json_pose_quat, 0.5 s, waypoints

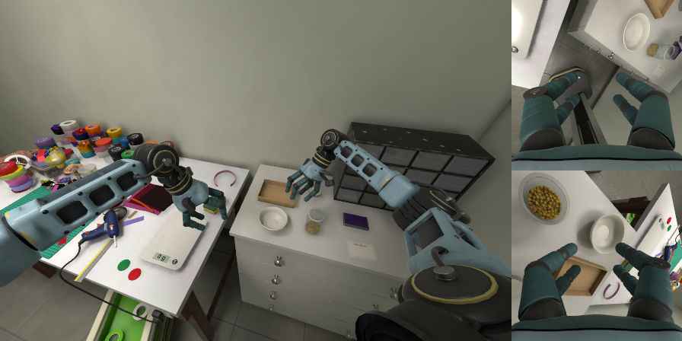R 496 -416 135, 5 48 -88, 13 87 48, 51, tips 19 -34 131, 19 33 131, -19 33 131, -19 -33 131. L 491 -102 206, -10 -36 -93, -22 -90 38, 52, tips 19 34 131, 19 -34 131, -19 -34 131, -19 34 131. Camera 131 -43 642, 69 -37 -62, -48 -88 0
{"right": {"position": [0.496, -0.416, 0.135], "rotation": [0.009, 0.071, 0.966, 0.249], "gripper": 0.051, "thumb": [0.019, -0.034, 0.131], "index": [0.019, 0.033, 0.131], "middle": [-0.019, 0.033, 0.131], "ring": [-0.019, -0.033, 0.131]}, "left": {"position": [0.491, -0.102, 0.206], "rotation": [0.190, 0.974, -0.119, -0.026], "gripper": 0.052, "thumb": [0.019, 0.034, 0.131], "index": [0.019, -0.034, 0.131], "middle": [-0.019, -0.034, 0.131], "ring": [-0.019, 0.034, 0.131]}}

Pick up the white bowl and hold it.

{"right": {"position": [0.508, -0.413, 0.121], "rotation": [0.001, -0.001, 0.978, 0.207], "gripper": 0.052, "index": [0.019, 0.034, 0.131], "middle": [-0.019, 0.034, 0.131], "ring": [-0.019, -0.034, 0.131]}, "left": {"position": [0.492, -0.107, 0.195], "rotation": [0.204, 0.970, -0.129, -0.025]}}
